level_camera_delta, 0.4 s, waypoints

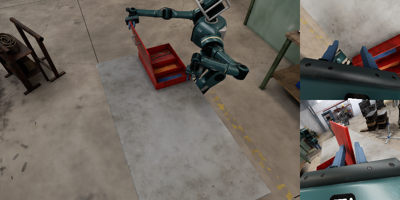R -177 982 1545, 0 7 -100, -99 16 1, 25. L 277 1133 1076, 0 100 0, -90 0 44, 60. Base. Camera 1319, -2 78 62, 100 3 0

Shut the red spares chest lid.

R504499503499499503500 L500500500 B500500500
